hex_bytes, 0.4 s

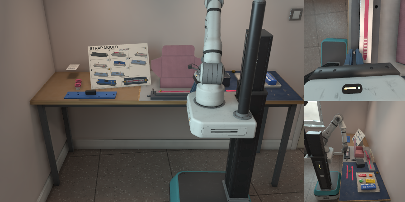R 248 789 1677, -39 92 -4, -8 0 100, 9. Base. Camera 839, -1 45 89, 100 1 0

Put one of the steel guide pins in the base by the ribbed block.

8038007FA800800800D03800800800
